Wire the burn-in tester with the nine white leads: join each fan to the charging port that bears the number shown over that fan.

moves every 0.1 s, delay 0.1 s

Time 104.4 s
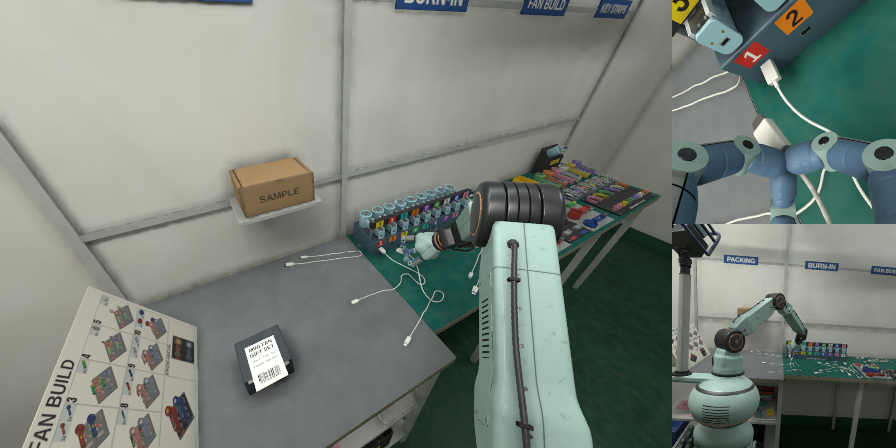C536 R563660426456574551560566455000t500493631i508504632m493504632e565556334

R503528535501516505500
R498524528501511503500
R495518520501506501500
R495512513501503500500
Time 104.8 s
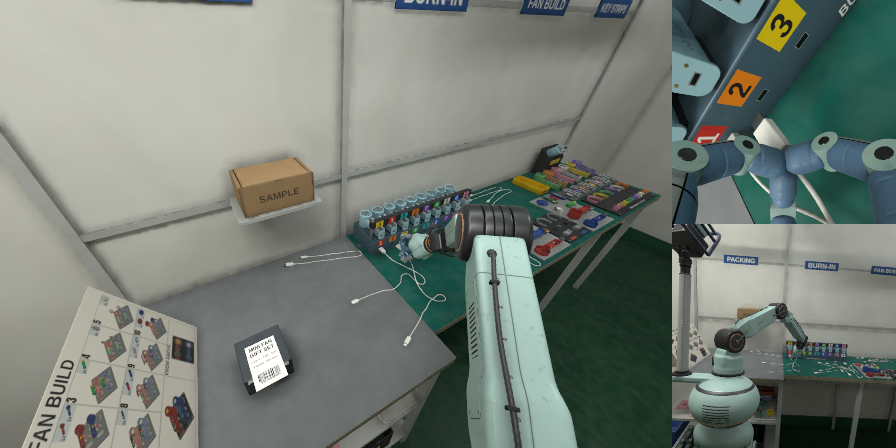C536 R566671442464570561541571443000t500493631i508504632m493504632e565570341

R497505506
hold
hold
hold
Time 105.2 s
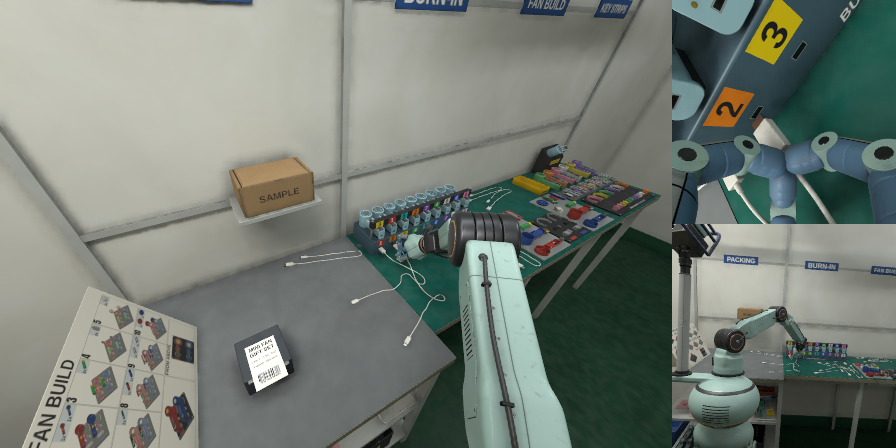C536 R565674445465570563539572442000t500493631i508504632m493504632e564574342

R499502502502501500500
R499503503504501500500
R499503502504501500500
R500502501503501500500
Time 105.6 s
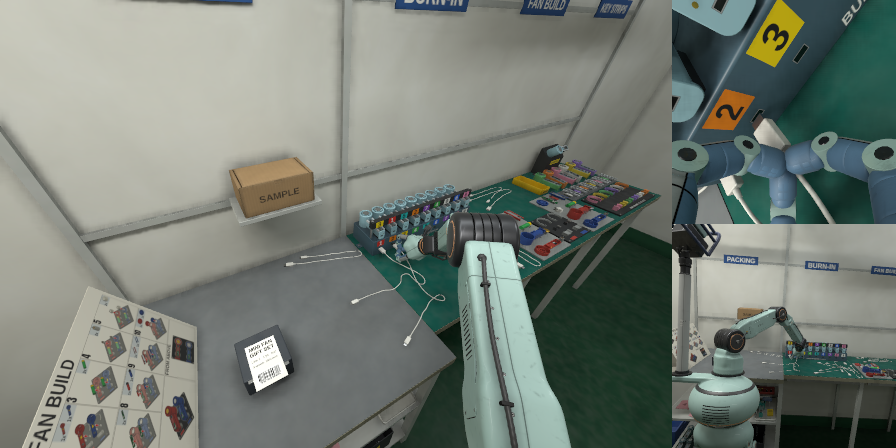C536 R564675446466567566539574445000t500493631i508504632m493504632e564575343

R500501501
hold
hold
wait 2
R499501501500499500500
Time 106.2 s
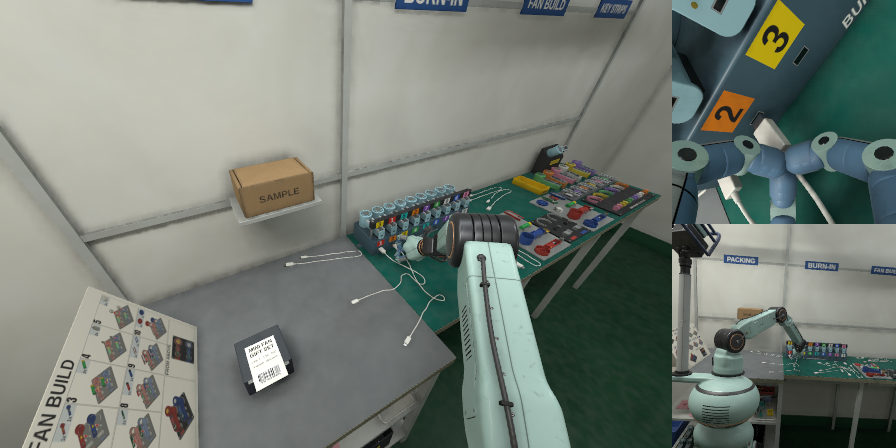C536 R564675447466566567539575446000t500493631i508504632m493504632e564575343

R498502501
R498502501
R498501502
hold
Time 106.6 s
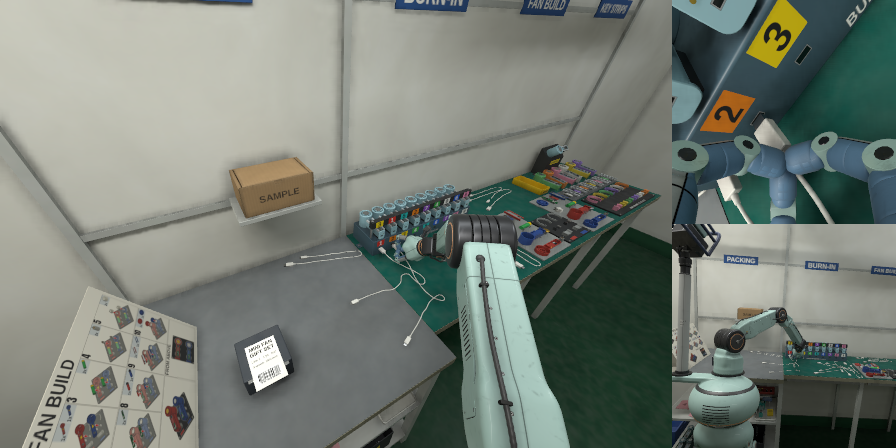C536 R564676447466566567539575446000t500494631i508504632m493504632e564576343

R499500502
R499500503
R498500504
hold
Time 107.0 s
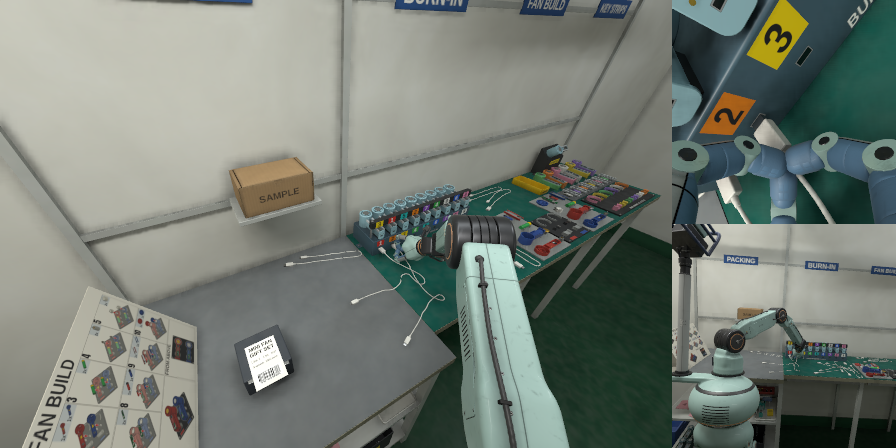C536 R563676448466566567539574446000t500494631i508505632m493504632e564577343

R498499503
hold
Ri492495494
R498500503
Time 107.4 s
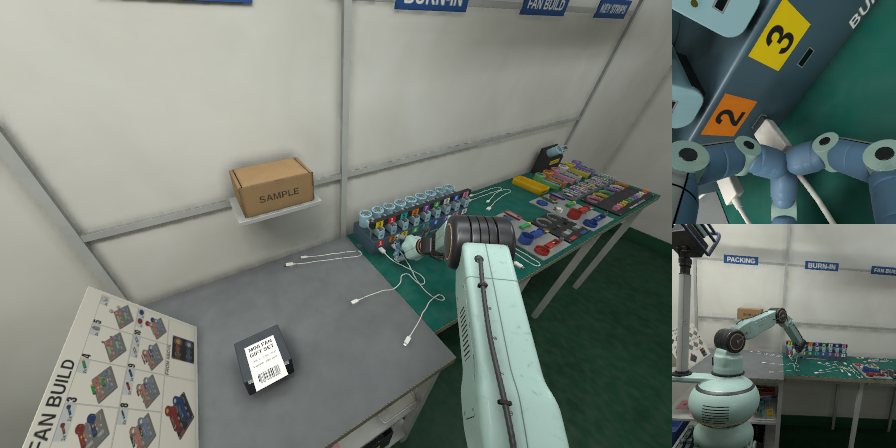C536 R563676448466566567539574446000t500494631i508505632m493504632e563577343

hold
hold
R498500504t500505497i490494493m511493492
R497500506t500508495i487492490m514492489
R496499507i487492489
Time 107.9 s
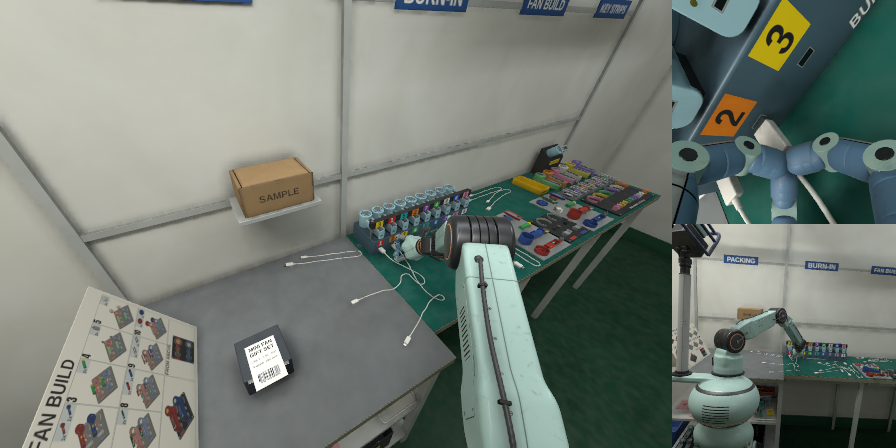C536 R563676448466566567539574446000t500494631i508505632m493505632e563577344

R495499508m514491488
R494500509
R494500509m515490488
R494500510
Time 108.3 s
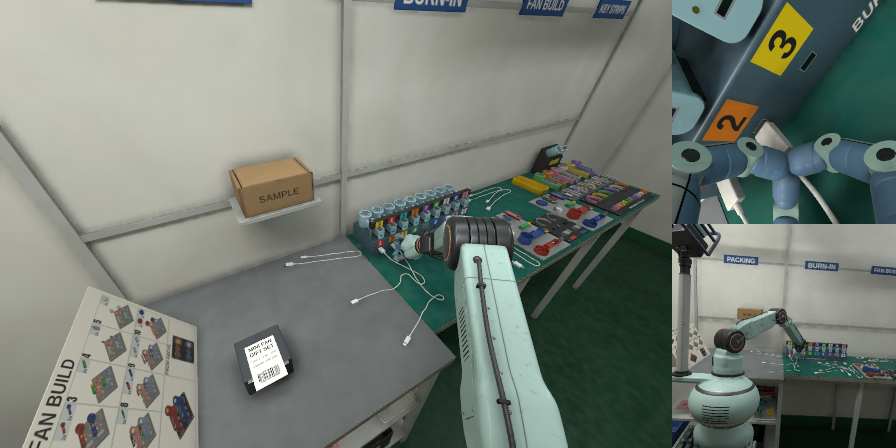C536 R563676450466566567539574446000t500496630i508506632m493506632e563578344

R494500510
R495500508
hold
R497501506
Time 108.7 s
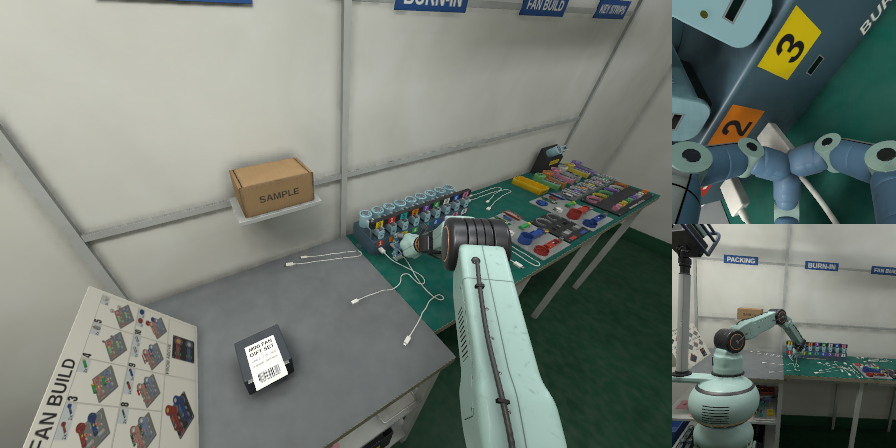C536 R562675451466566567539574446000t500496630i508507632m492507632e563579345

R498501503
R499501501
R500501499
R501500498
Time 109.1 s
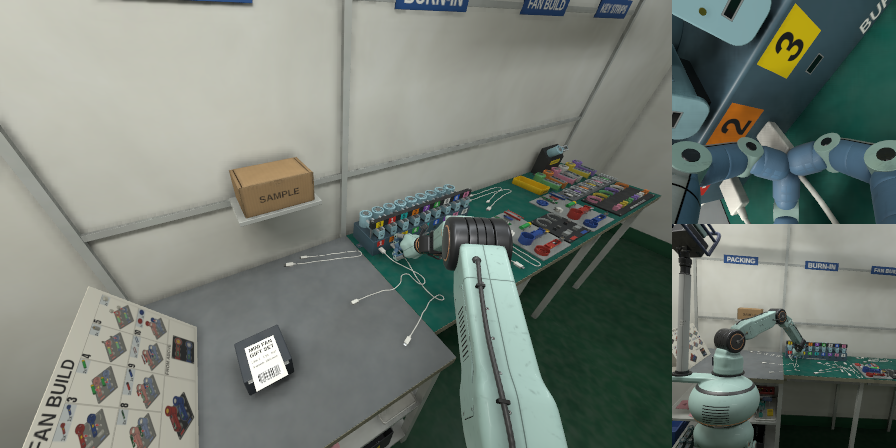C536 R562676450466566567539575446000t500495630i508506632m493506632e563578344

R501500498
hold
R501500499
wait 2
R501500499501500500500t500507495i487493490m513492489
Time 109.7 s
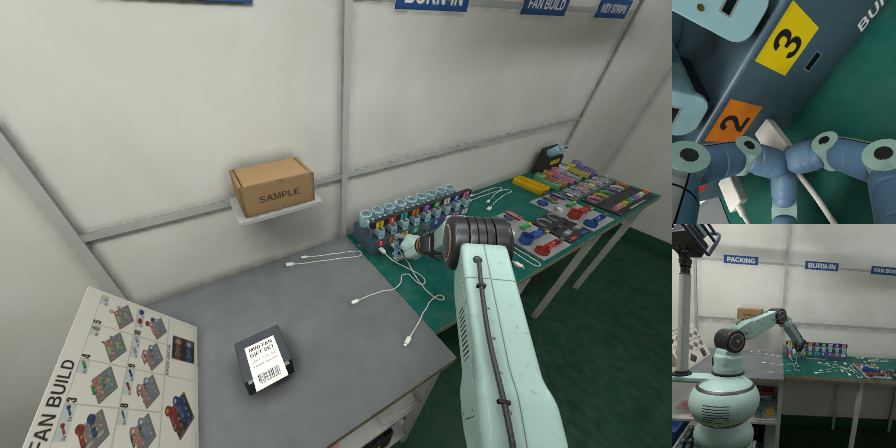C536 R563676449466566567539575446000t500494631i509504633m493505633e563578344

R501500500502500501500t500500498i494497494m505497494
R500500500503500502500t500492501i503502499m496502499
R500500499505499503500t500490502i506504500m493504500
R501500498507499504500t500491502i507505501m492505501
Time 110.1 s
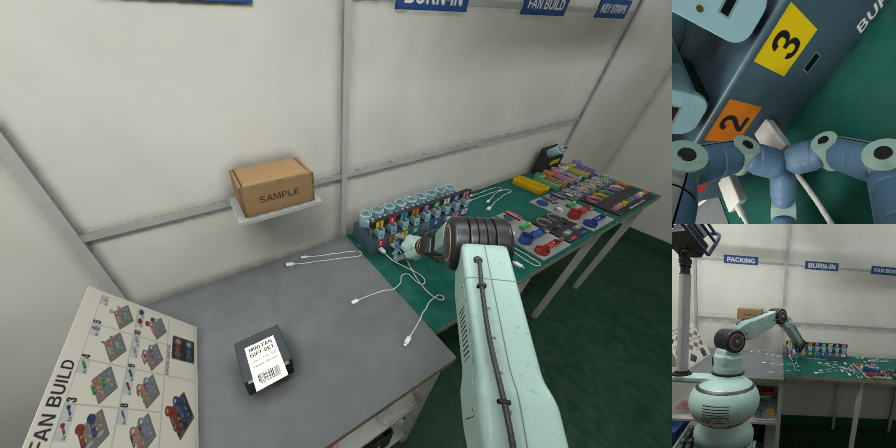C536 R563676449465564569538577448001t500492631i509504632m492504632e564578344

R502499498508500505500t500494501
R502499496507500505500t500493500i507504500m493504500
R503499495506499504500t500494500i505503500
R504497493505499502500
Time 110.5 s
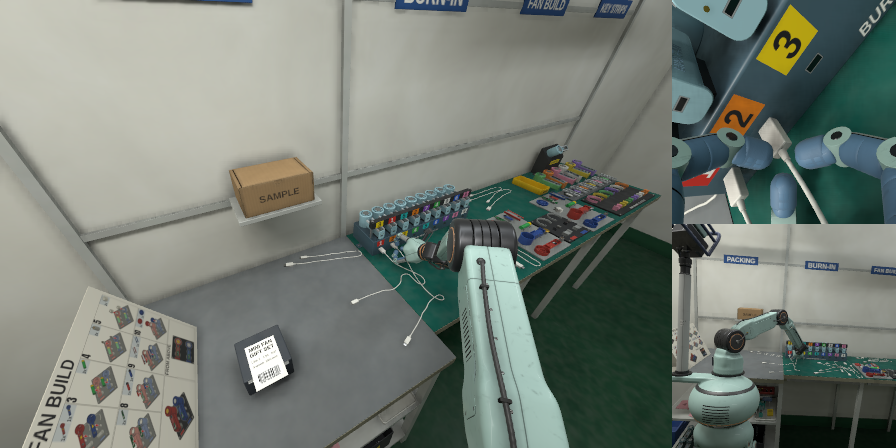C536 R563675448461554574533584457020t500482633i516509633m484509633e566579343

R505496492503500501500
R505494491501500501500
R504494491
R502496495
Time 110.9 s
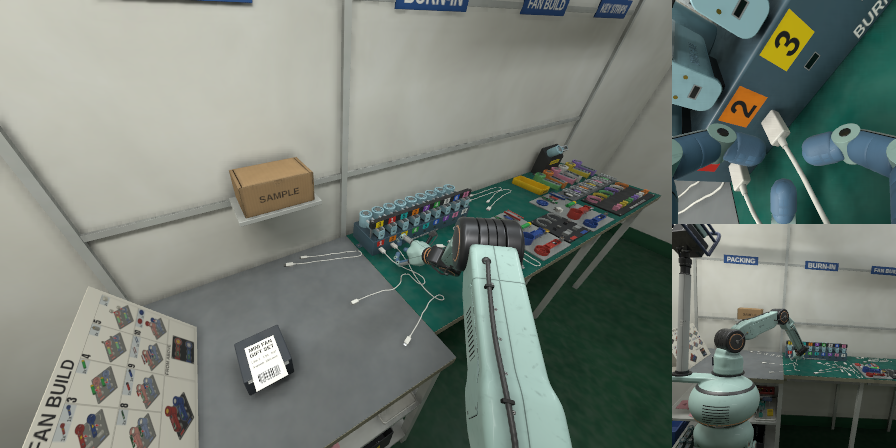C536 R565673445459549577532587461028t500478633i519511633m481511632e568577343

R501499499
hold
hold
R503494494
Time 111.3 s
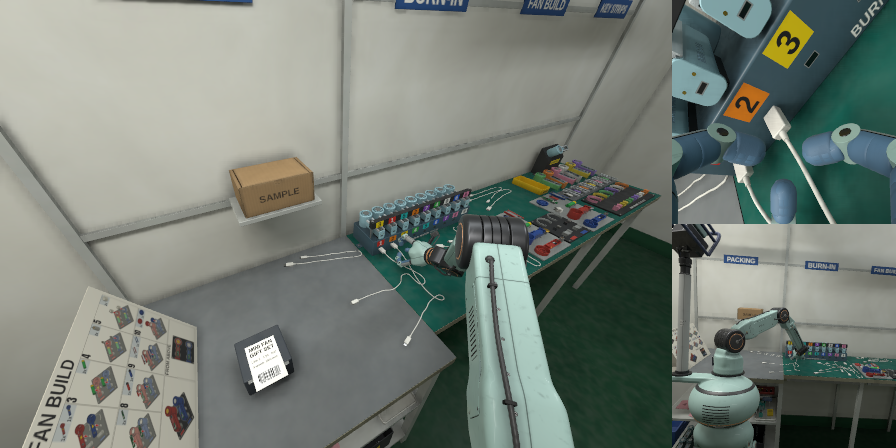C536 R566672443459549577531587461028t500478633i519511633m481511632e568576342

R504487488500498500500
R498480483501494499500
R488477480501489498500
R472478479501482496500
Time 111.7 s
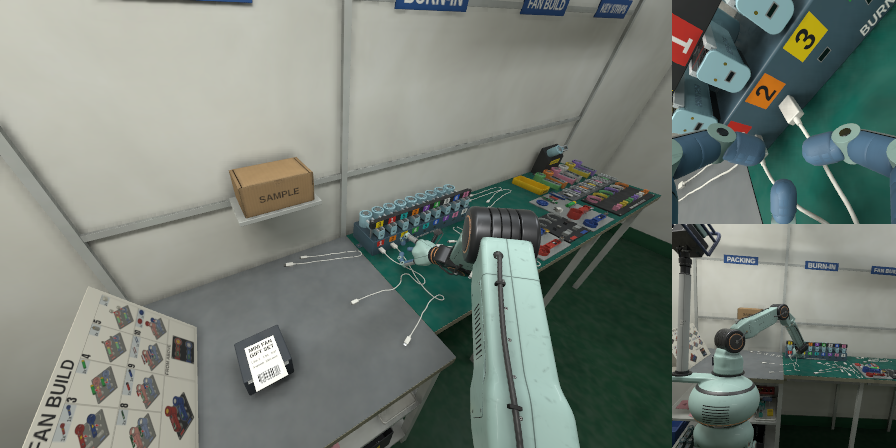C536 R565666438455549575535587464028t500478633i520511633m481511632e569570340

R458481480501475494500
R450486480500470493500
R447491478498467492500
R450496473497465490500
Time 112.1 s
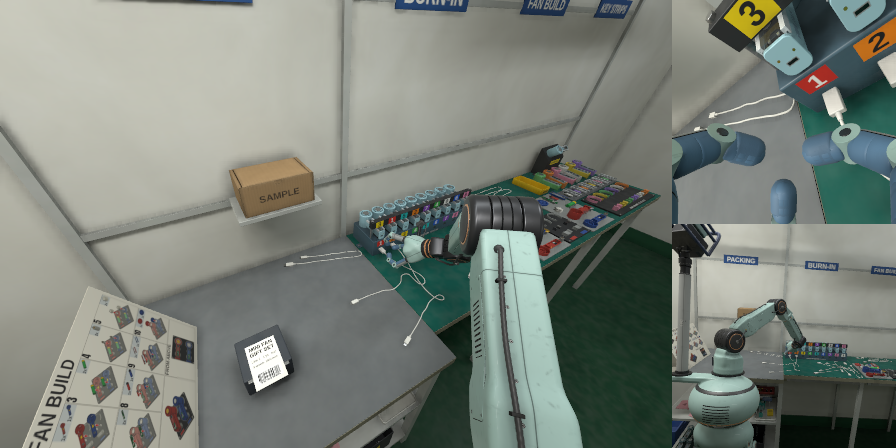C536 R546659428435554554553583481028t500478633i520511633m481511632e565563337

R455498469497464489500
R464500466495464487500
R474501465494465485500
R485502467494467483500
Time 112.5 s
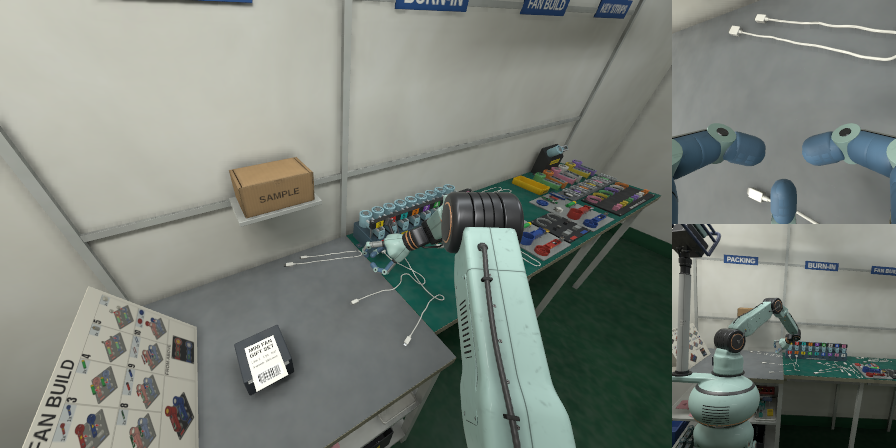C536 R528658414428568514569571509028t500478633i520511633m481511632e557562338

R492503469494470482500
R497506475495476484500
R499509482496482487500
R497512488497489491500
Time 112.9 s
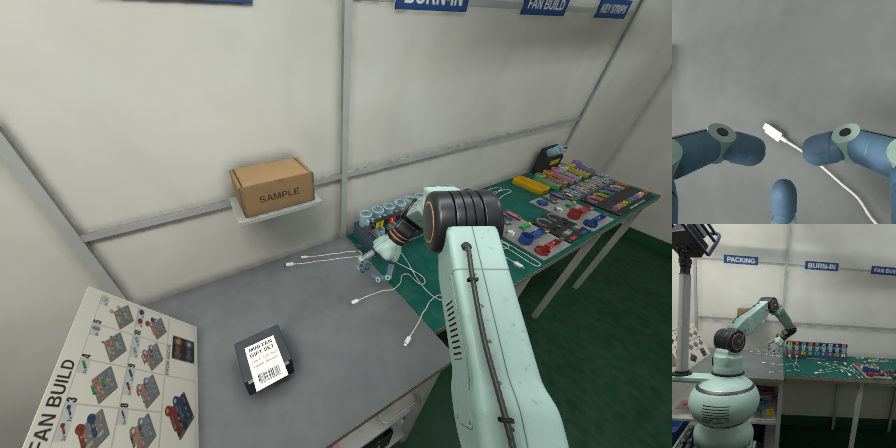C536 R526660401447583483576556534029t500478633i520511633m481511632e550561339

R495512492498494495500
R496508496
R498503499500499499500
hold
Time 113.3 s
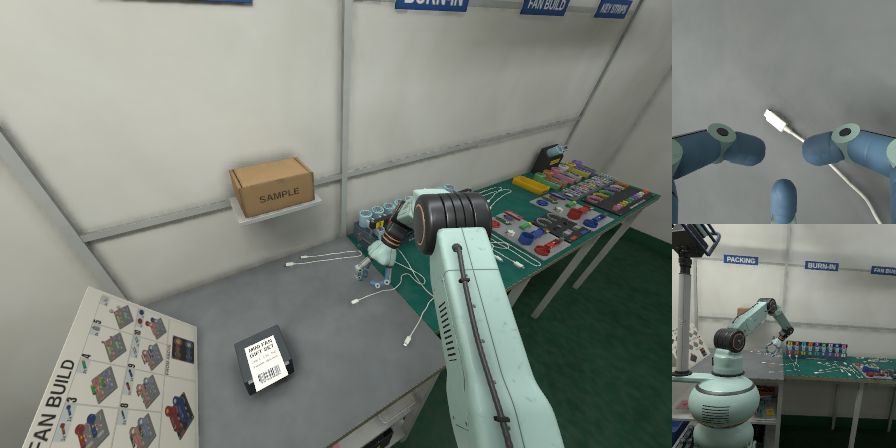C536 R524665398454586477576552539029t500478633i520511633m481511632e546563339

R500500500
R500501499t500504500i496498500m504498500
R499504498t500506497i492496496m507496496
R497509496t500503500i497498500m503498500
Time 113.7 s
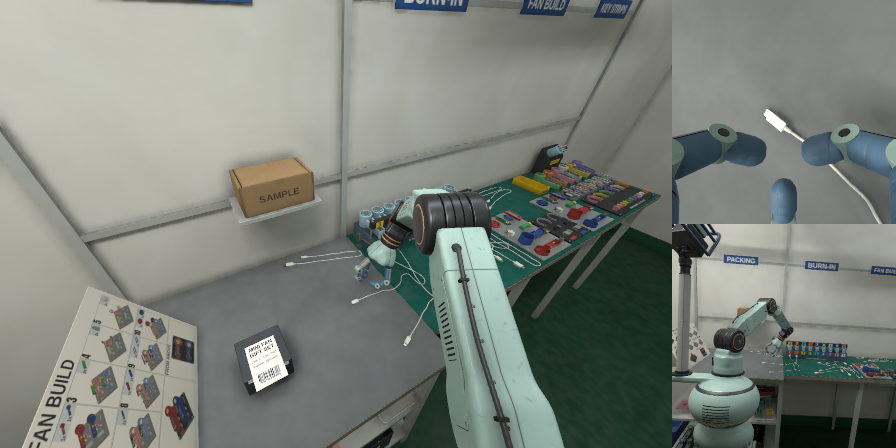C536 R524665397455586476577551539025t500480633i518510633m482510632e546563339

R494515493500499500500t500507497i491495495m508495495
R493519490500498500500t500498501i501501501m499501501
R492523489t500505497i493496496m507496496
R491525489500499501500t500497502i504503503m496502503
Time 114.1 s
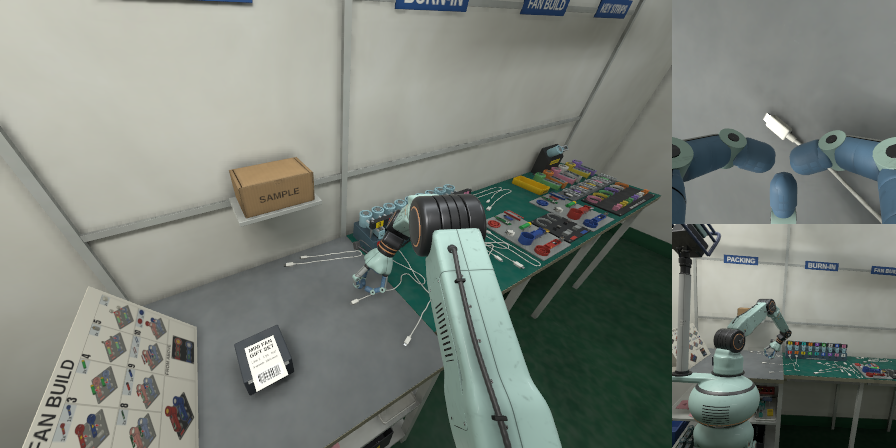C536 R522672394455586476576551540014t500484631i512507630m487507630e545564340

R492523491500499501500m497502503
R495520494500499500500i505503503
R497514497
R498509499
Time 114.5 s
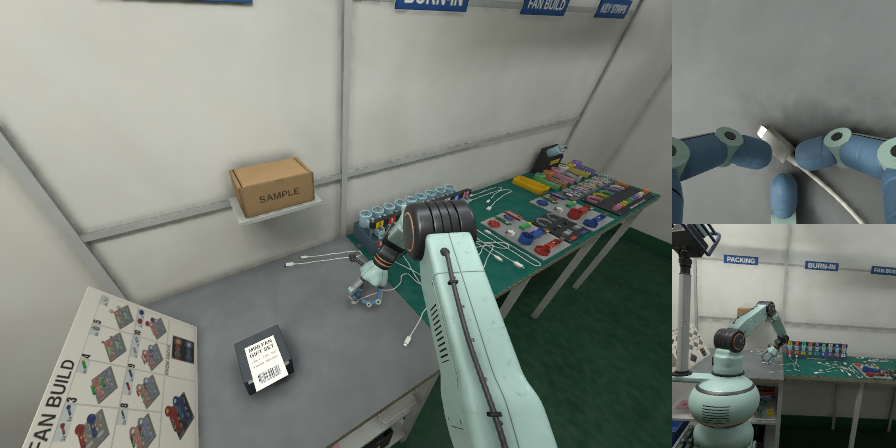C536 R519681390455586475575552541019t500482632i515508632m485508632e543568342

R498507499
R498506499
Ri502503502m499503502
hold
Ri502504503m499504502
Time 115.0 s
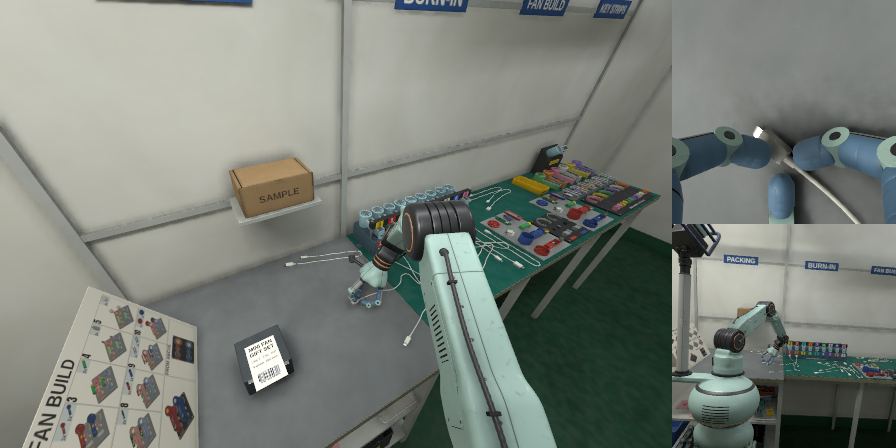C536 R519682391456586476575551542018t500482633i515507631m485507631e542569342

R498503499
R498501499t500505500i498501502m503501502
Ri497499501m504500501
Rt500505500i496498501m504498501
Rt500505500i496498500m505498500
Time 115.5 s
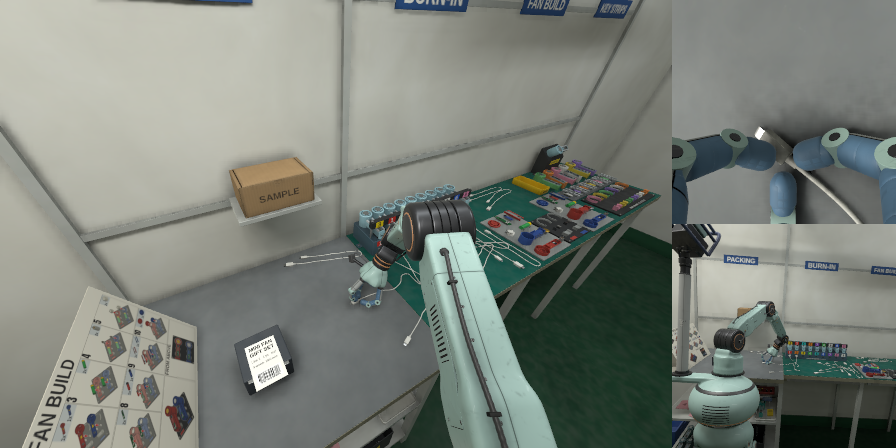C536 R519682391455586475575551542014t500486633i513507632m487507632e542568342

Rt500504500i496498500m505498500
Rt500504500i495498500m505498500
Rt500505500m505498500
Rt500501499i498500499m502500499
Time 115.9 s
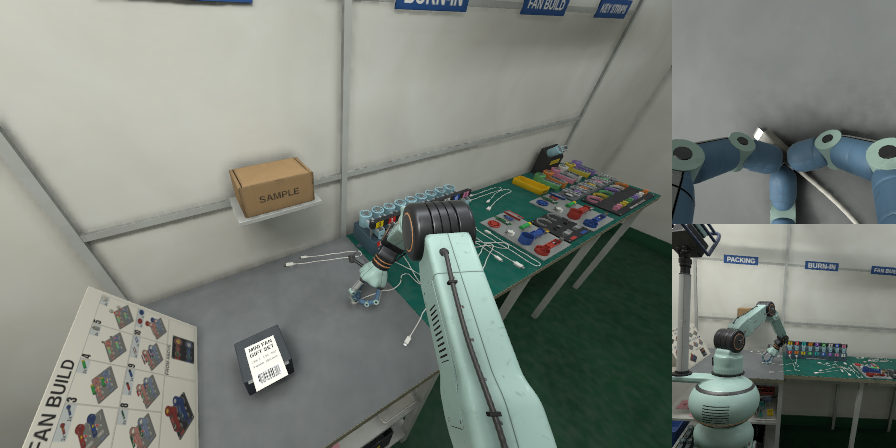C536 R519682391455586475575551541006t500490633i511505633m490505633e543568342

Rt500502498i495498496m505498496
Rm505497495
hold
Rm505498497
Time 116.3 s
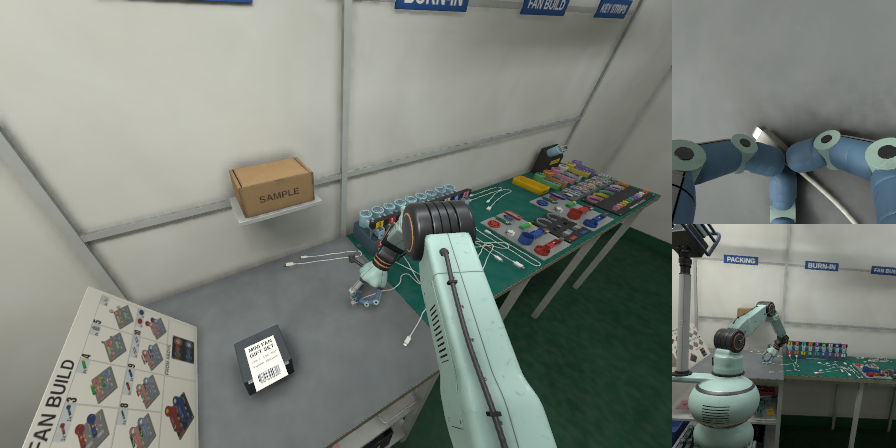C536 R519682391455586475575551541003t500492631i510505632m491504632e543569342

R499500499
hold
R500499500i495499497
R503496502i494498496m506498496
R506493504t500502499m506498495
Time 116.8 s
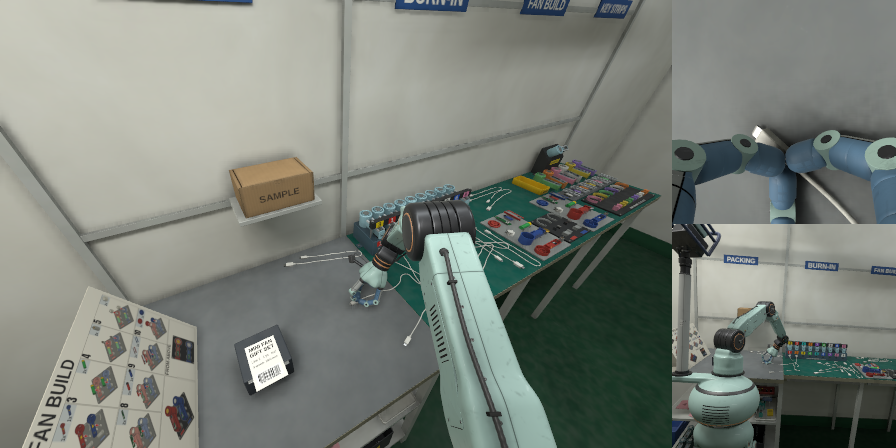C536 R519682390455586475575552541003t500492631i510505632m491504632e543568342

R509488505t500504498i494497496m506497495
R510484505i493497496m507497495
R508484504t500504498i492496495m508496495
R505487503t500504497m508496494
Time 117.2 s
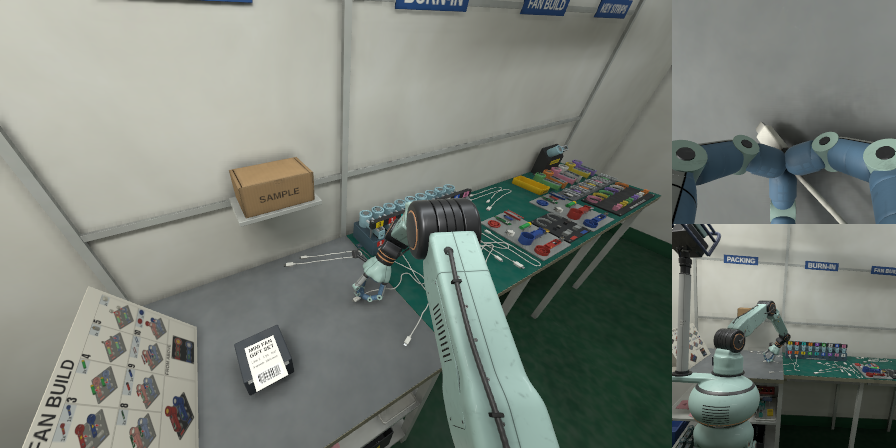C536 R522677392455586475575552541001t500493631i509504631m492504632e544567341

Rt500505497i492496494m509496494
R501498501
R500500500
hold
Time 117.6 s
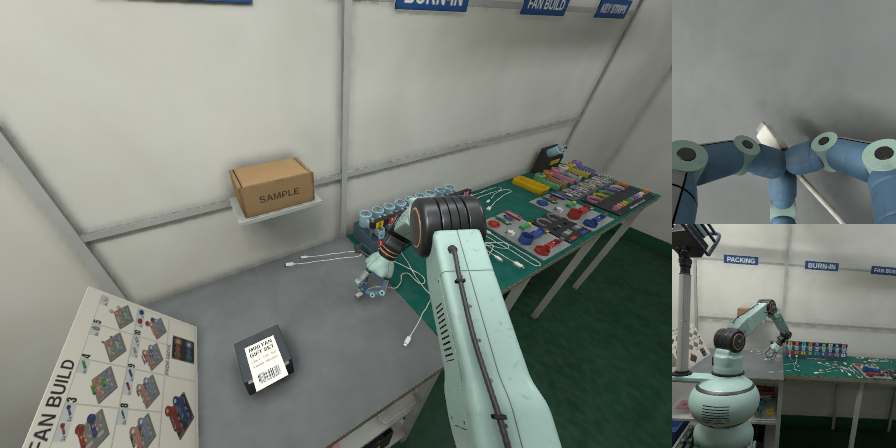C536 R523673393455586475575552541000t500493631i508504632m492504632e545565341

R500499500
R500492501500501500500
R500485503501502501500
R500481509502507502500
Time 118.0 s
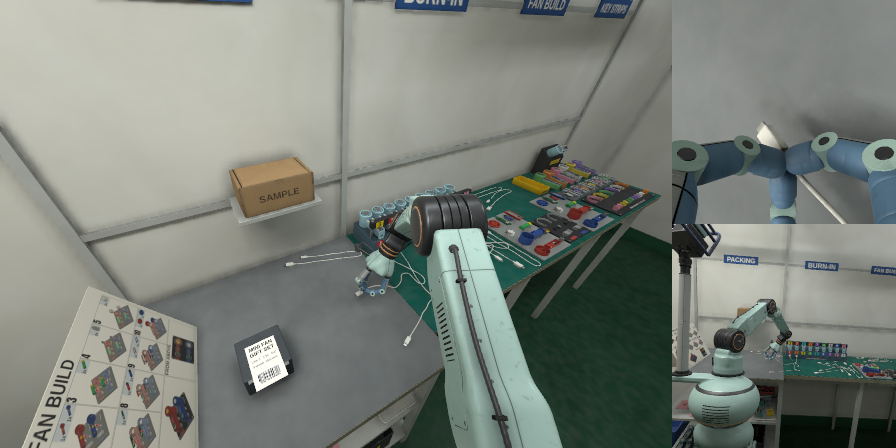C536 R523671393454586476575552541000t500493631i508504632m492504632e545564340

R501480515503513503500
R504483523504519505500
R507489529504524507500
R512492534505527507500
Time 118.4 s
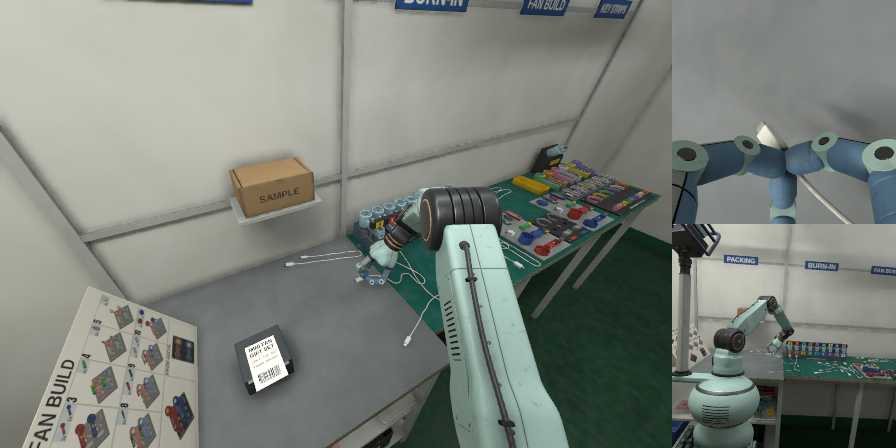C536 R524663402446584491580554526000t500493631i508504632m492504632e548559338

R517494535505529507500
R522494535505529507500
R527494534504530507500
R532494532503530507500
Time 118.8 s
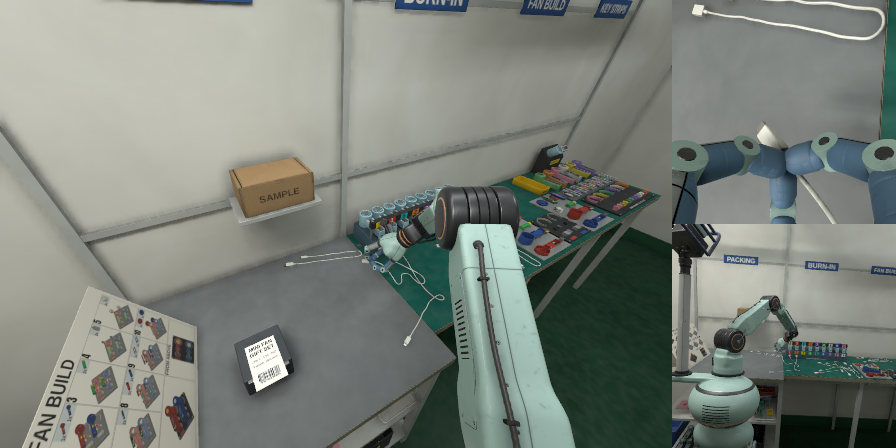C536 R532660418440577521578562495000t500493631i508504632m492504632e553559337

R536494530503530506500
R540495527503530506500
R542496524502530506500
R542498523501529506500
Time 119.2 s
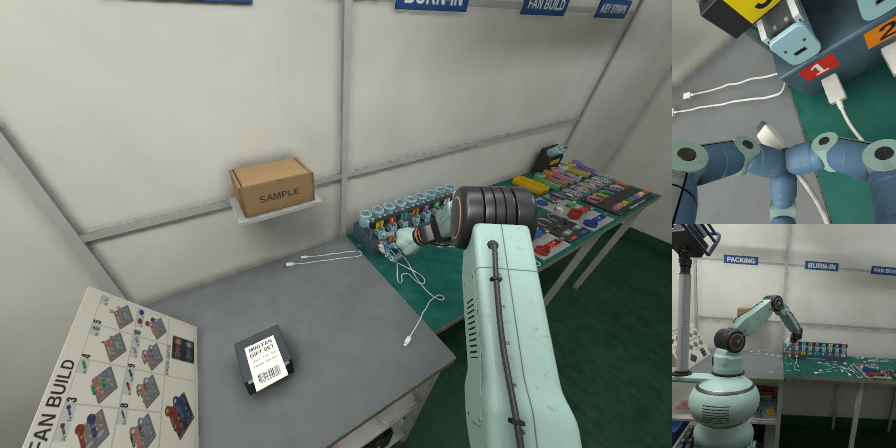C536 R549658431449571549563570465000t500493631i508504632m492504632e559558336

R540499523500527505500
R530502523500521504500
R518503523501516503500
R506505519501509502500
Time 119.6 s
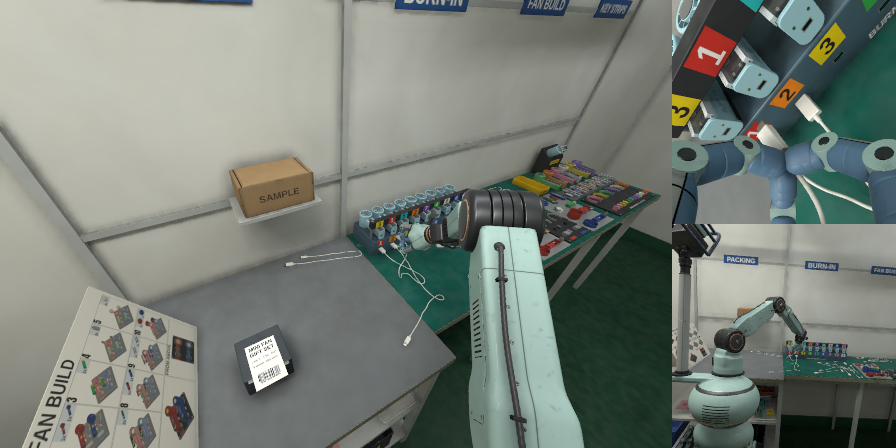C536 R564658441464567565542574447000t500493631i508504632m492504632e563560336

R498503515500504501500
R498502508
hold
hold
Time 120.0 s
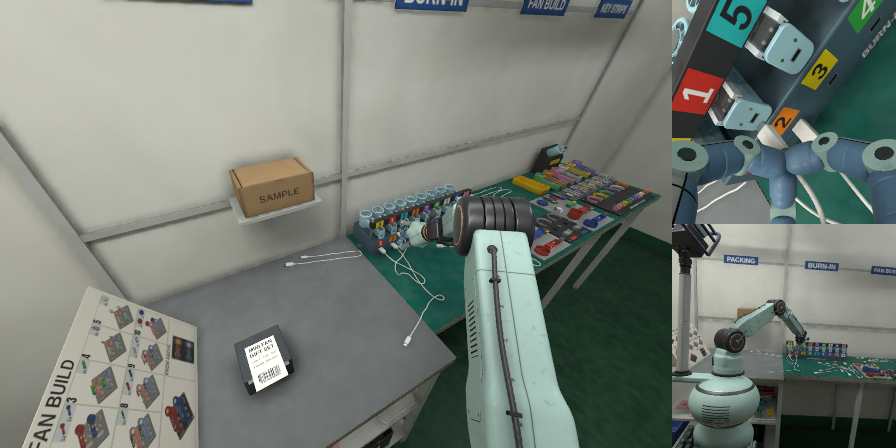C536 R565659446467567567537574444000t500493631i508504632m492504632e563564338

hold
R498500502501500497500
R497500504501499495500
R496500504501498495500
R497500503501499496500
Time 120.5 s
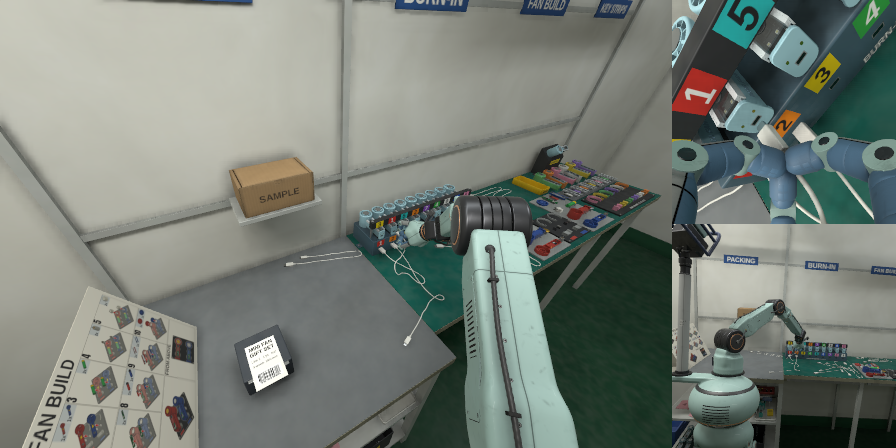C536 R564659447470567567541573445000t500493631i508504632m492504632e562564338

R499500502
hold
hold
R500501500499499500500
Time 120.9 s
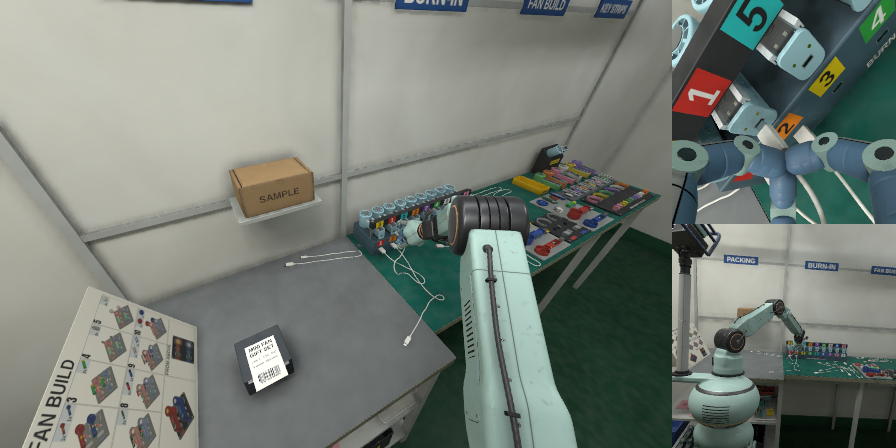C536 R563659448471568568543572446000t500493631i508504632m492504632e561564339

R500501501
R499502501
R498502501
R498502502
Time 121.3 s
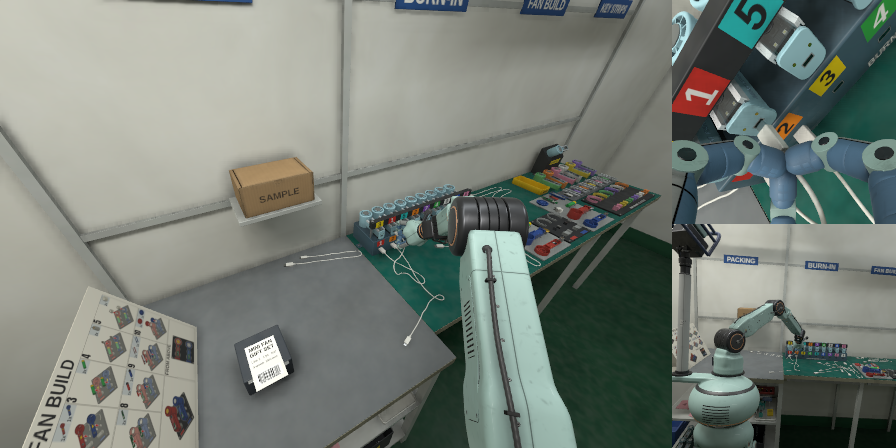C536 R563659448470568567544572446000t500493631i508504632m492504632e561565339

R499500503
R499500503
R498500503
R498500503
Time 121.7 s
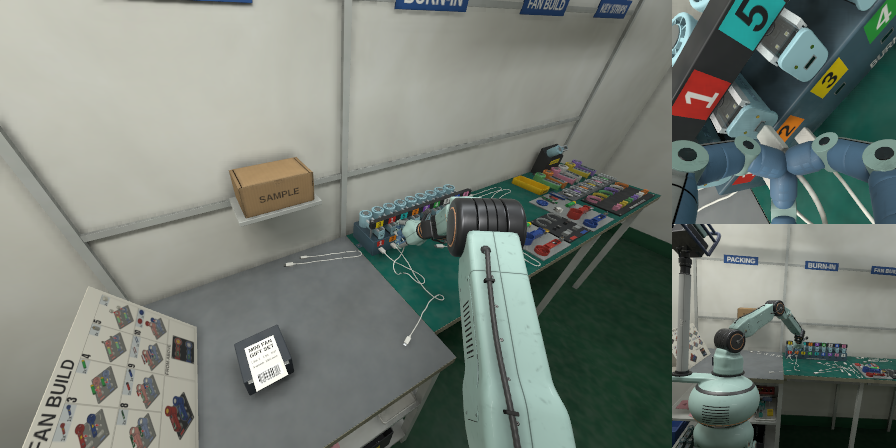C536 R563660449470568567544572446000t500494630i508505632m492504632e561565340

R497500504
hold
Rt500504498
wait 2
Ri491494494
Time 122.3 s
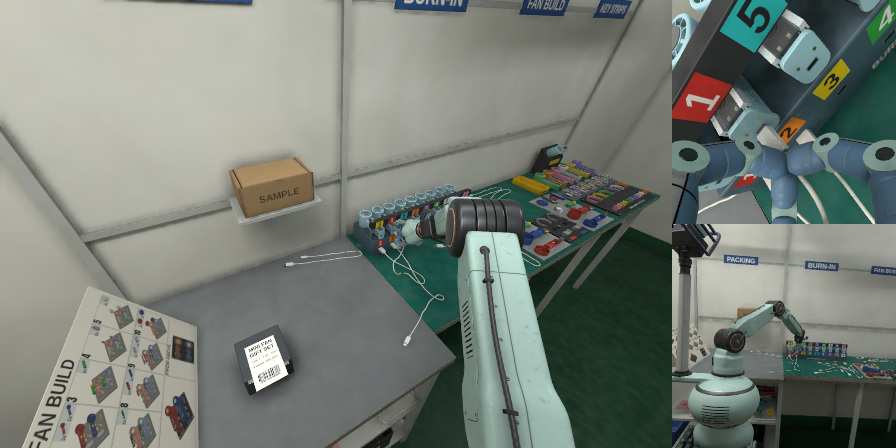C536 R562660450471568567544572446000t500494630i508505632m493505632e560566340

hold
R498500503t500507495i488492490m513492489
R497500505i487492489m514491489
R495500507
R495500507i486491489
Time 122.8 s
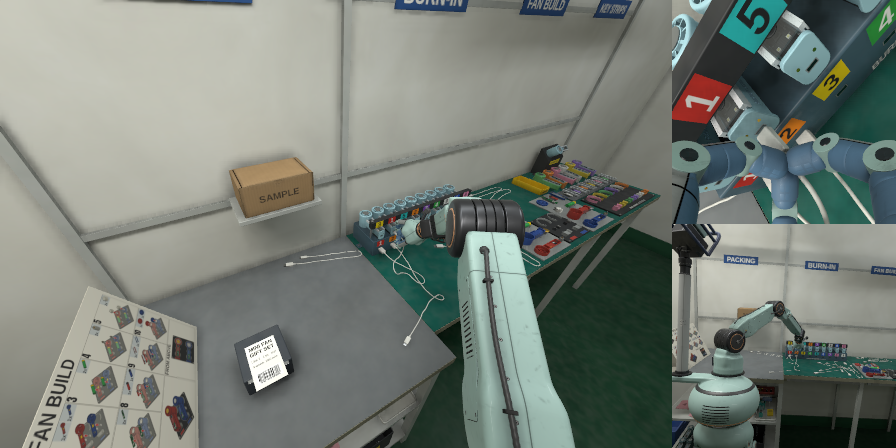C536 R562660450471568567544572446000t500495630i508505632m493505632e560566340

R495500507t500507495
R494500509
R494500509
R494501509
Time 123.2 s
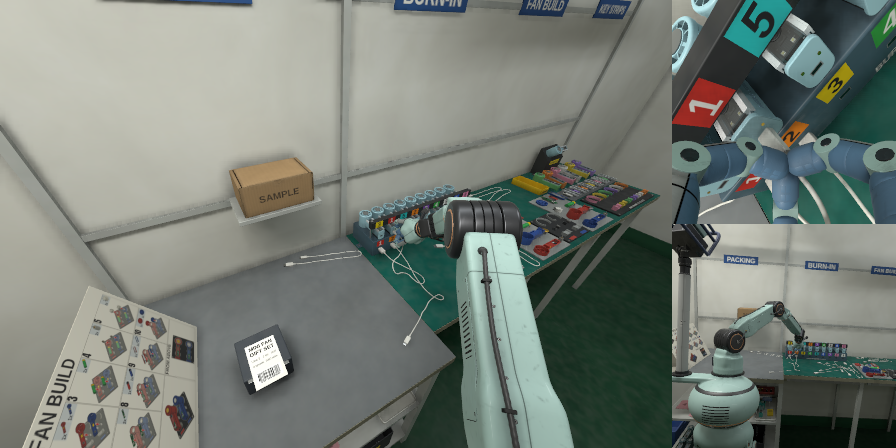C536 R562659452471569567544572446000t500495630i508506632m492506632e560567341

R495501507
R497501505
R498502502
R499501500
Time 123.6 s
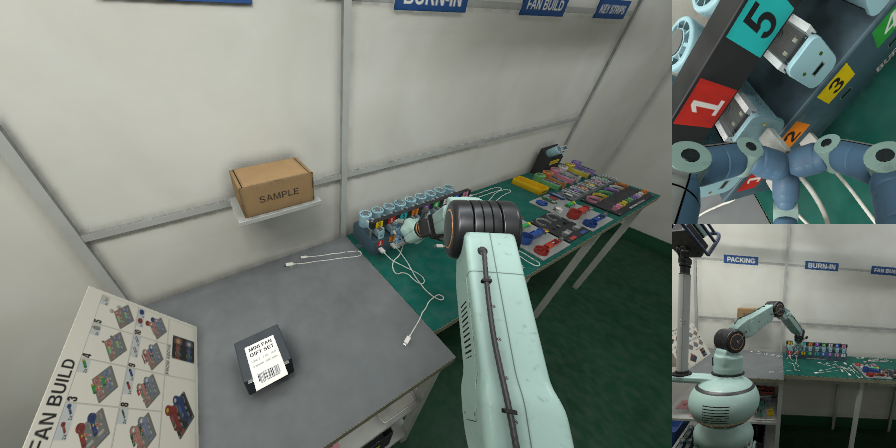C536 R562659451471569567544572446000t500496630i508506632m492506632e560567341

R500501499
R500501499
R500501499
R500500499
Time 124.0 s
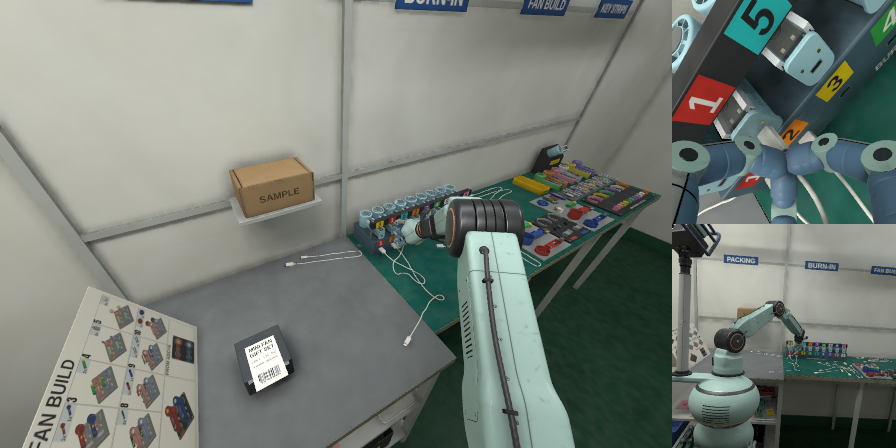C536 R562659450471568567544572446000t500494631i508505633m492504633e560566340

hold
hold
R500500499501500501500t500509494m514492488
R500500499502499502500t500504497i492495492m509495492
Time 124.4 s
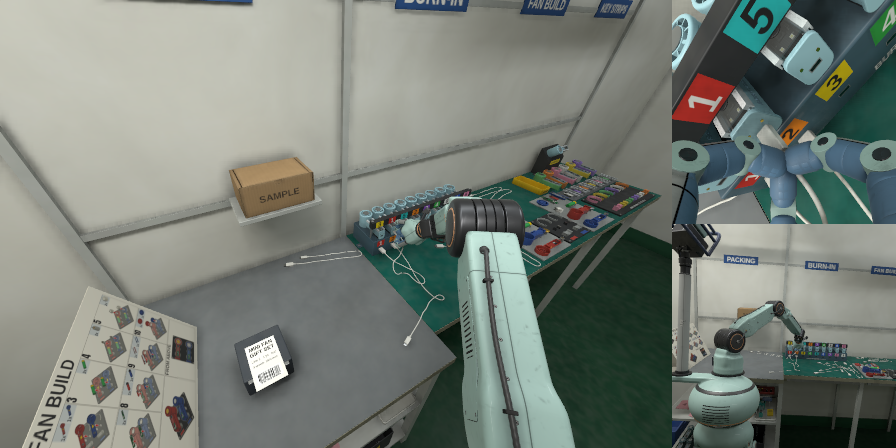C536 R562659450470568567544572446000t500494631i508504633m492504633e560566340

R500500499503499503500t500495500i500500497m500501497
R501500499505499503500t500490501i506504499m494504499
R501500498507499504500t500490502i507505500m493505500
R502499498508499505500m493505502
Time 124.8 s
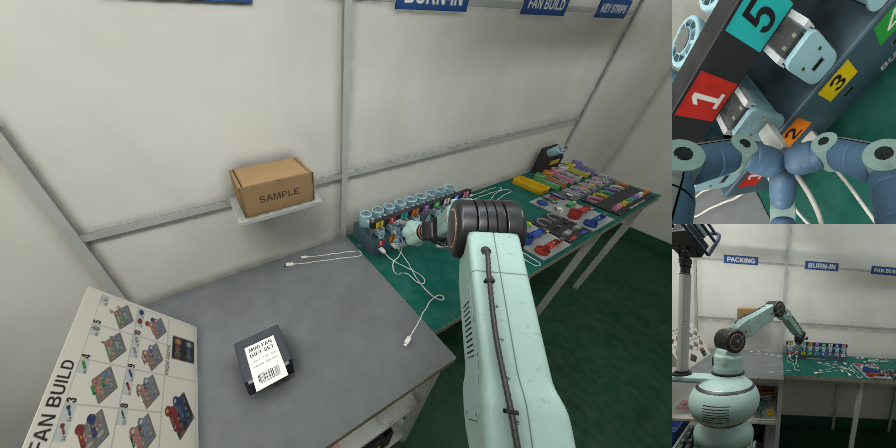C536 R562659450467564569542576450004t500490631i509504631m492504631e561566340

R502499497507499504500t500492501i508505501m492505501
R503499495506499504500t500494500
R504497493505499503500
R505496492
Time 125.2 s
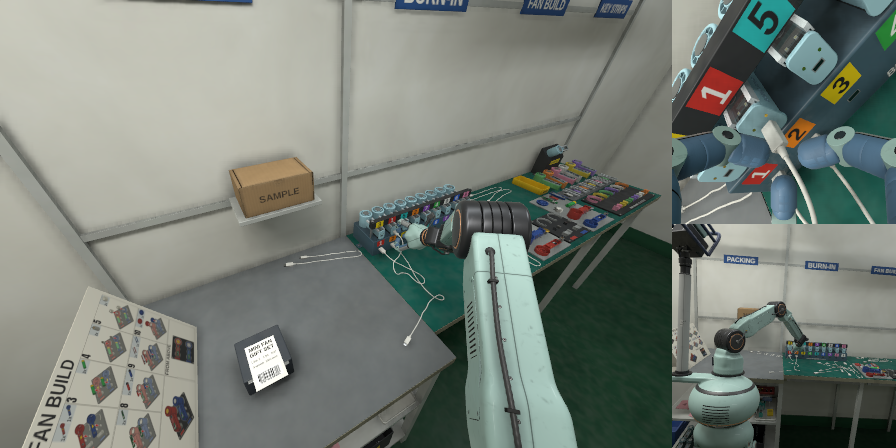C536 R563659448462554575538583459025t500479633i517510632m483510633e564567339

R505494491501500501500
R504494491
R502496494500500500500
hold
